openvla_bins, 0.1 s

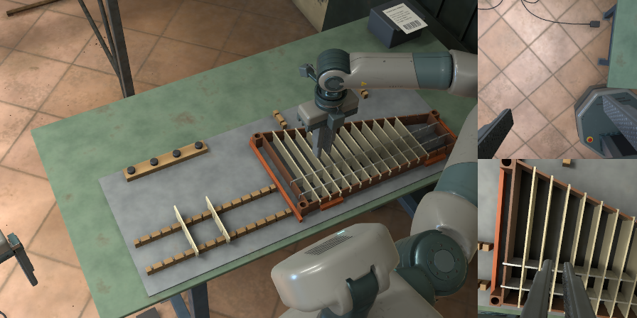R 197 -23 1496, 1 61 79, 90 -35 26, 16. L -426 246 1101, 0 62 79, 79 -48 38, 128. Base. Camera 1257, 0 -62 -79

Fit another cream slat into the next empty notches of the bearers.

110 135 123 128 128 128 31 128 128 128 128 128 128 255 128 128 128
